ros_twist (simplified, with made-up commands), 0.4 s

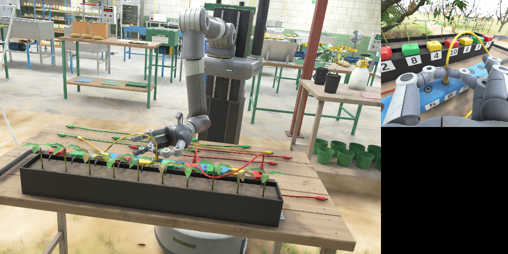R 697 24 77, 97 -15 -20, -16 -99 0, 0, tips 0 -8 158, 30 95 176, 0 15 159, -30 95 176. Base. Camera 1640 534 572, -87 -36 -34, -41 91 9

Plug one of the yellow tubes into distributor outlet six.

twist: {linear: {x: -0.015, y: 0.002, z: -0.043}, angular: {x: 0.00, y: 0.00, z: 0.00}}
gripper: {position: 0.000}
thumb: {thumb_x: 0.000, thumb_y: 0.000, thumb_z: 0.000}
index: {index_x: 0.000, index_y: 0.000, index_z: 0.000}
middle: {middle_x: 0.000, middle_y: 0.000, middle_z: 0.000}
ring: {ring_x: 0.000, ring_y: 0.000, ring_z: 0.000}
cmd_vel: {linear: {x: 0.000, y: 0.000}, angular: {z: 0.000}}
